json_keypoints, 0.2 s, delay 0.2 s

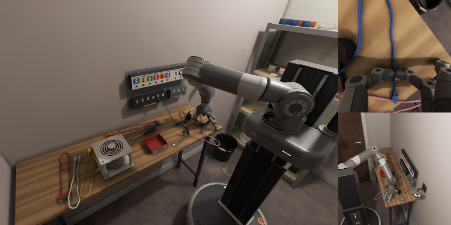R -46 -456 828, -5 3 -100, -65 75 5, 0, tips 0 -14 158, 30 105 171, 0 9 159, -30 107 170. Base. Camera 784 146 1562, -53 -64 -55, -80 60 7
{"arm": {"points": [-40.4, -459.3, 947.7, -39.6, -463.2, 827.3, -52.7, -448.1, 828.4], "thumb": [0.0, -13.6, 157.7], "index": [30.3, 104.7, 171.4], "middle": [0.0, 8.7, 159.5], "ring": [-30.3, 107.4, 169.6]}, "base": [0.0, 0.0, 0.000]}

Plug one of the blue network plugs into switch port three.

{"arm": {"points": [-42.2, -456.8, 946.7, -32.8, -471.0, 826.2, -59.6, -440.1, 827.4], "thumb": [0.0, -22.9, 158.3], "index": [30.3, 125.3, 155.6], "middle": [0.0, 20.8, 160.1], "ring": [-30.3, 123.7, 157.4]}, "base": [0.1, 0.0, 0.000]}
